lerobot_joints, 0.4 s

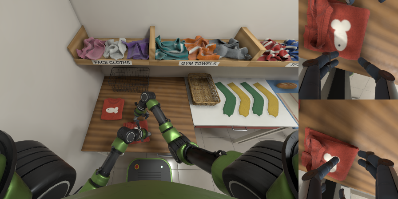R joints -28 15 83 41 -102 94, 450 58 861, -6 -4 -100, 55 -84 0, 46, tips 0 -32 146, 12 31 147, -12 31 146. L joints -28 -26 123 29 -64 124, 312 48 861, 13 -2 -99, 23 -97 5, 46, tips 0 32 145, 12 -31 147, -12 -31 146. Torso joints 687. Base. Head 0 57. Camera 102 1 1680, 54 0 -84, 0 -100 0
{"right_j1.pos": -28.4, "right_j2.pos": 15.0, "right_j3.pos": 82.5, "right_j4.pos": 40.6, "right_j5.pos": -101.7, "right_j6.pos": 93.6, "right_grip.pos": 36, "right_thumb_x.pos": 0.0, "right_thumb_y.pos": -32.1, "right_thumb_z.pos": 145.5, "right_index_x.pos": 11.5, "right_index_y.pos": 31.1, "right_index_z.pos": 146.8, "right_middle_x.pos": -11.5, "right_middle_y.pos": 30.8, "right_middle_z.pos": 146.5, "left_j1.pos": -28.3, "left_j2.pos": -26.4, "left_j3.pos": 123.1, "left_j4.pos": 29.5, "left_j5.pos": -64.3, "left_j6.pos": 124.3, "left_grip.pos": 37, "left_thumb_x.pos": 0.0, "left_thumb_y.pos": 32.3, "left_thumb_z.pos": 145.4, "left_index_x.pos": 11.5, "left_index_y.pos": -31.0, "left_index_z.pos": 146.6, "left_middle_x.pos": -11.5, "left_middle_y.pos": -30.9, "left_middle_z.pos": 146.4, "t1.pos": 687.3, "forward.pos": 0.0, "left.pos": 0.0, "turn_left.pos": 0.0, "pan.pos": 0.0, "tilt.pos": 57.2}

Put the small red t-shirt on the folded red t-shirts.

{"right_j1.pos": -25.3, "right_j2.pos": 13.8, "right_j3.pos": 83.8, "right_j4.pos": 41.6, "right_j5.pos": -105.3, "right_j6.pos": 87.5, "right_grip.pos": 36, "right_thumb_x.pos": 0.0, "right_thumb_y.pos": -31.7, "right_thumb_z.pos": 145.5, "right_index_x.pos": 11.5, "right_index_y.pos": 31.2, "right_index_z.pos": 146.7, "right_middle_x.pos": -11.5, "right_middle_y.pos": 31.3, "right_middle_z.pos": 146.4, "left_j1.pos": -36.3, "left_j2.pos": -24.8, "left_j3.pos": 122.1, "left_j4.pos": 22.1, "left_j5.pos": -60.8, "left_j6.pos": 134.0, "left_grip.pos": 37, "left_thumb_x.pos": 0.0, "left_thumb_y.pos": 32.3, "left_thumb_z.pos": 145.4, "left_index_x.pos": 11.5, "left_index_y.pos": -31.1, "left_index_z.pos": 146.5, "left_middle_x.pos": -11.5, "left_middle_y.pos": -31.0, "left_middle_z.pos": 146.3, "t1.pos": 687.3, "forward.pos": 0.0, "left.pos": 0.0, "turn_left.pos": 0.0, "pan.pos": 0.0, "tilt.pos": 57.2}
